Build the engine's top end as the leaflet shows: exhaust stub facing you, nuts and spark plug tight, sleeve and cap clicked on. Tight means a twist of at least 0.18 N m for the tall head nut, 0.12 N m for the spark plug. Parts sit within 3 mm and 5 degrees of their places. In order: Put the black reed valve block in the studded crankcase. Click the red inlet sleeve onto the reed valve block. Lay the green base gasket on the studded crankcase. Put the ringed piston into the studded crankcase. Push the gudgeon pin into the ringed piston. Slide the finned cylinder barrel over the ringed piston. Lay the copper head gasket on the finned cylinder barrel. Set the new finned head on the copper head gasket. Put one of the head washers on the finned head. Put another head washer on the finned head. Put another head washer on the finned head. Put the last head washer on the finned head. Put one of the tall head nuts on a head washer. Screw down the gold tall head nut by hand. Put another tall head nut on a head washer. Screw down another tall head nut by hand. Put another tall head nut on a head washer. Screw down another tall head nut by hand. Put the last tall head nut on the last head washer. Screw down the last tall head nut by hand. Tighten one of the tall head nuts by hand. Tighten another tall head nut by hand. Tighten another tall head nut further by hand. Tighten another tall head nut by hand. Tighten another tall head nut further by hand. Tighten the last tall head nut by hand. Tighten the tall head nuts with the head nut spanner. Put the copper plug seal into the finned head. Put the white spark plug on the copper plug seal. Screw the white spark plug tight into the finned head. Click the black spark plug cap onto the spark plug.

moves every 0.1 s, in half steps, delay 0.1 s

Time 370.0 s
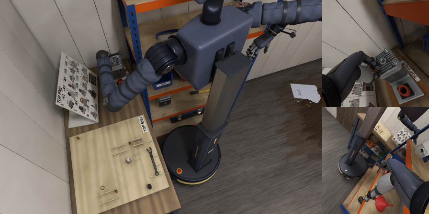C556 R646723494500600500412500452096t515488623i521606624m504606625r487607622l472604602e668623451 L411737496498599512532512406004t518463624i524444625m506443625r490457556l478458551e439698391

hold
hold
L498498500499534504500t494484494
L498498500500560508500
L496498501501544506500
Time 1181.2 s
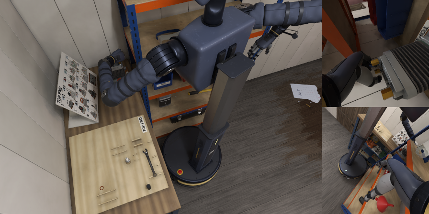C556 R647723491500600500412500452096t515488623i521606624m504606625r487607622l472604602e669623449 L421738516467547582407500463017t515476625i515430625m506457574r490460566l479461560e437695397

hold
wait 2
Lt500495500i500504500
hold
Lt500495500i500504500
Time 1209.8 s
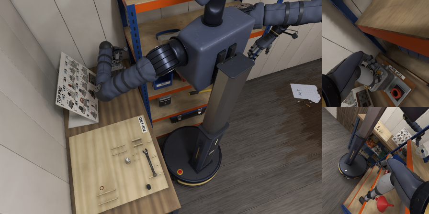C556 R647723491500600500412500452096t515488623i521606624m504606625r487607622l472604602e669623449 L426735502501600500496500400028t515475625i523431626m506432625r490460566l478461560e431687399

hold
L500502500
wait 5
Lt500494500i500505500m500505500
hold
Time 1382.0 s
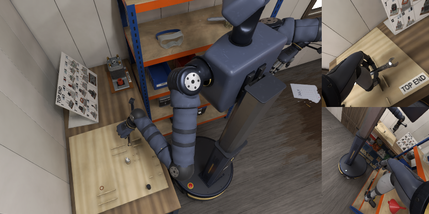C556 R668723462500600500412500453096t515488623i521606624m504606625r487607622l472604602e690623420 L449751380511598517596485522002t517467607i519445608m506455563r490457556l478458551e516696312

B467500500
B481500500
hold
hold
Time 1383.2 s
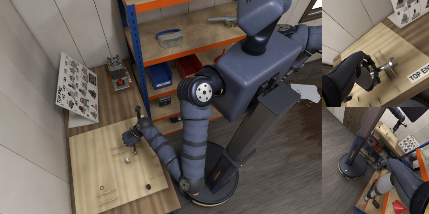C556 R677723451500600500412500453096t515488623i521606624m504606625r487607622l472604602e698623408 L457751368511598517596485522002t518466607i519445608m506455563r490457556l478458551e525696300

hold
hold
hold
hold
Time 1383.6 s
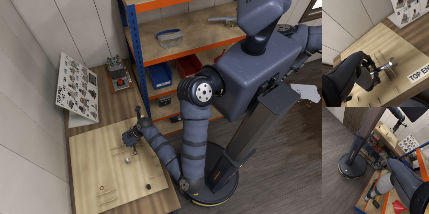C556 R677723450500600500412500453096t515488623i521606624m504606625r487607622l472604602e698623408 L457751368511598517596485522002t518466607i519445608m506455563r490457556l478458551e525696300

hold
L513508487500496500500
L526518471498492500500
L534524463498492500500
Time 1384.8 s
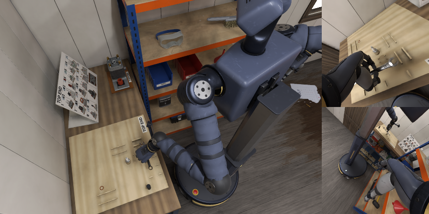C556 R677723450500600500412500453096t515488623i521606624m504606625r487607622l472604602e698623408 L474766350509598515592486537002t518466607i519444608m506455563r490457556l478458551e547691298

L516548482e501496498
L511542487e483494490
L508532490e486498493
L505518495e496500499
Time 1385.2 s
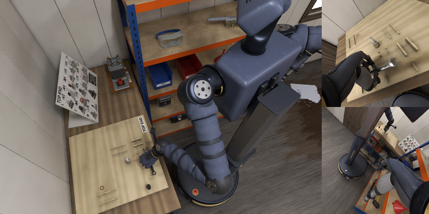C556 R677723451500600500412500453096t515488623i521606624m504606625r487607622l472604602e698623408 L477775347509598515592486538002t518466607i518444609m506455563r490457556l478458551e549690298

Le498500500
hold
hold
hold
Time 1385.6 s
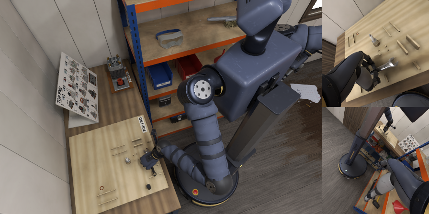C556 R677723451500600500412500453096t515488623i521606624m504606625r487607622l472604602e698623408 L478777346509598515592486538002t518466607i518444609m506455563r490457556l478458551e548690298

hold
hold
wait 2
L500498498
hold
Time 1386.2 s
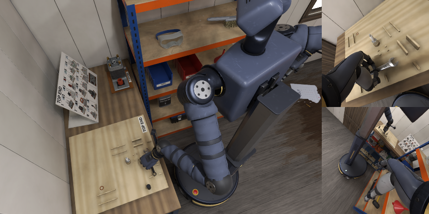C556 R677723450500600500412500453096t515488623i521606624m504606625r487607622l472604602e698623408 L478777346509598515592486538002t518466607i518444609m506455563r490457556l478458551e548690298

hold
L500500500
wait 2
L500506500
L502512500
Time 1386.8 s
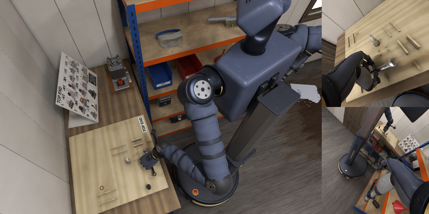C556 R677723450500600500412500453096t515488623i521606624m504606625r487607622l472604602e698623408 L478777346509598515592486538002t518466607i518444609m506455563r490457556l478458551e548690297

L502516501
L502516501
L502514501
L502512501
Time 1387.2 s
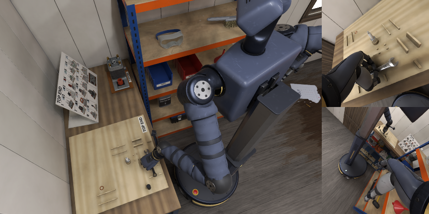C556 R677723450500600500412500453096t515488623i521606624m504606625r487607622l472604602e698623408 L478780346509598515592486538002t518466607i518444609m506455563r490457556l478458551e549691299

L500508500
hold
hold
hold
hold
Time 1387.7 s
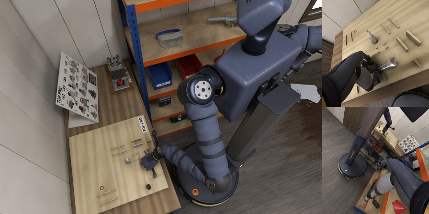C556 R677723451500600500412500453096t515488623i521606624m504606625r487607622l472604602e698623408 L478782347509598515592486538002t518466606i518443609m506455563r490457556l478458551e549692300

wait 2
Lt500497498i500503498
Lt500501500i500501500
Lt500502500i500499500
Lt500503500i500497500
Lt500504500i499495500
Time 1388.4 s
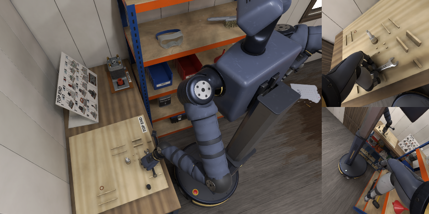C556 R677723451500600500412500453096t515488623i521606624m504606625r487607622l472604602e698623408 L478782346509598515592486538003t518467607i518443609m506455563r490457556l478458551e549692300

Lt500508502i499489500m500501503r500501502l500501501
Lt499505500i498487499m500501506r500503503l501503503
Li499489499r500502506l500501504
Lt500500499i499493500m500500506r500501504l500501503
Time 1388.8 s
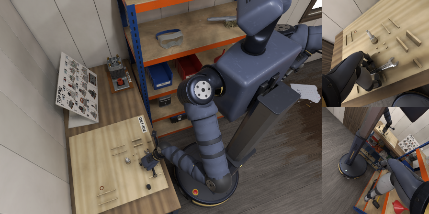C556 R677723451500600500412500453096t515488623i521606624m504606625r487607622l472604602e698623408 L478782346508598515592486538015t517475607i517434608m506456566r490459558l478459552e549692300

Lm500500505l500501505
Lm500501505r500500502
Li500500501r500500502l501500504
Lr500500502l501500502
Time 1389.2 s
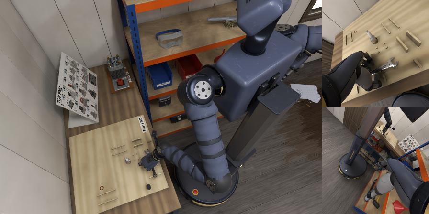C556 R677723451500600500412500453096t515488623i521606624m504606625r487607622l472604602e698623408 L478782346508599515592486538017t517475606i517428607m506456573r490460562l478461558e549692300

Li500501501r500500502
Li500502501r500500502
Li500502501r500500502
Li500503501
L502502500500500498500
hold
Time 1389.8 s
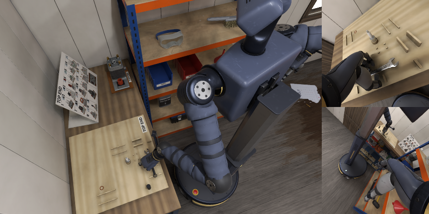C556 R677723450500600500412500453096t515488623i521606624m504606625r487607622l472604602e698623408 L478781346508599515592487538016t517475606i517431608m506457574r490460566l479461560e549692300

Li500501500
L502496500
L502482500
L500468500
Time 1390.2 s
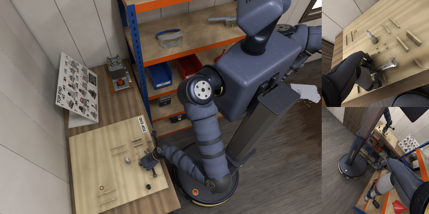C556 R677723451500600500412500453096t515488623i521606624m504606625r487607622l472604602e698623408 L478781346509598515592486538015t517474606i517432608m506457574r490460566l479461560e549692299

L499464502
L500464500
L500466500
L498474500
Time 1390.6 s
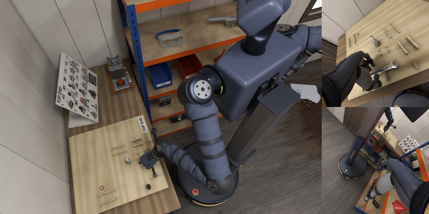C556 R677723451500600500412500453096t515488623i521606624m504606625r487607622l472604602e698623408 L478774346509598515592486538015t517474606i517432608m506457574r490460566l479461560e549689297

hold
L500498500
hold
hold
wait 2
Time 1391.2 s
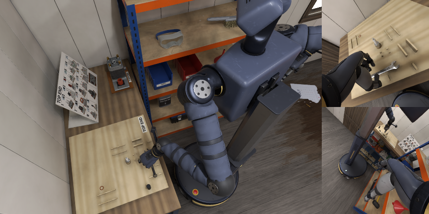C556 R677723450500600500412500453096t515488623i521606624m504606625r487607622l472604602e698623408 L478770346509598515592486538015t517474606i517432608m506457574r490460566l479461560e550687296

hold
L484482485495502505500t500502500i500497500e489488488
L466462471490506509500
L453450460486508510500
L444448456484506512500e501490494
L436454456486506511500e515512513
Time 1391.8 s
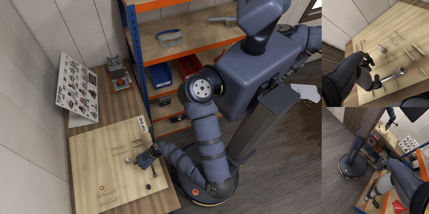C556 R677723451500600500412500453096t515488623i521606624m504606625r487607622l472604602e698623408 L472764341504600508593493535018t517476606i517430608m506457574r490460566l479461560e546683292

L432464456490504509500e511528522
L424476456493502506500e496538526
L418488456e479542525
L414498459e453528511
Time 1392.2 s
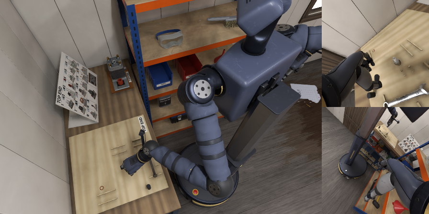C556 R677723451500600500412500453096t515488623i521606624m504606625r487607622l472604602e698623408 L457755330498600500595502532018t517476606i517429608m506457574r490460566l479461560e547688296

L413506461
L415514463
L417522464
L422532467
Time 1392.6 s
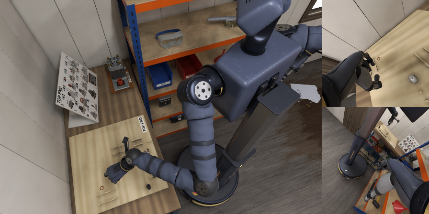C556 R677723450500600500412500453096t515488623i521606624m504606625r487607622l472604602e698623408 L439757321498600500595502532018t517476606i517429608m506457574r490460566l479461560e535692296

L427542470
L437546476
L446546480e446508515
L459540483e456506513
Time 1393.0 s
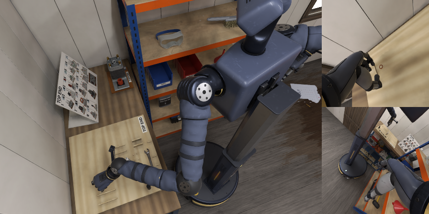C556 R677723451500600500412500453096t515488623i521606624m504606625r487607622l472604602e698623408 L423765315498600500595502532018t517476606i517429608m506457574r490460566l479461560e520694298

L470530487e468508514
L484516494
hold
hold
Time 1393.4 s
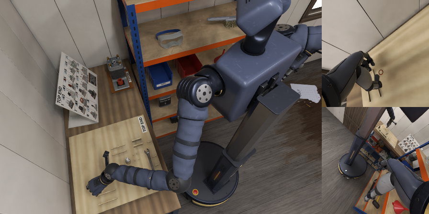C556 R677723450500600500412500453096t515488623i521606624m504606625r487607622l472604602e698623408 L416772312498600500595502532018t517476606i517429608m506457574r490460566l479461560e513695301

hold
hold
hold
hold
hold
